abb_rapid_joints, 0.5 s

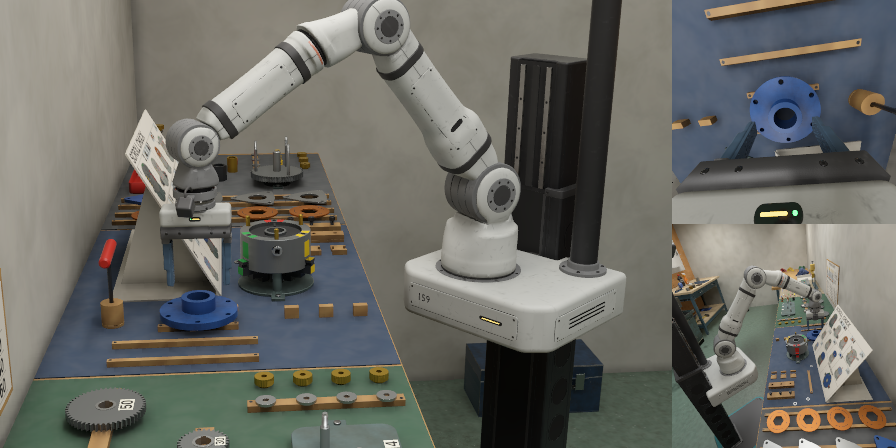R joints 16 33 91 0 57 -65, 615 -158 77, 0 1 -100, 75 -66 -1, 80. Torso joints 439. Base. Camera 1477 1013 611, -68 -67 -29, -71 71 1
MoveAbsJ [16.0,32.8,90.6,0.3,56.9,-64.8], vmax, fine, tool0;
g_MoveTo 79.6;
Set_torso [438.7];
Set_base [0.0,0.0,0.0];

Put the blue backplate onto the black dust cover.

MoveAbsJ [16.0,34.7,91.8,0.2,53.6,-64.8], vmax, fine, tool0;
g_MoveTo 69.6;
Set_base [-0.1,0.0,0.0];
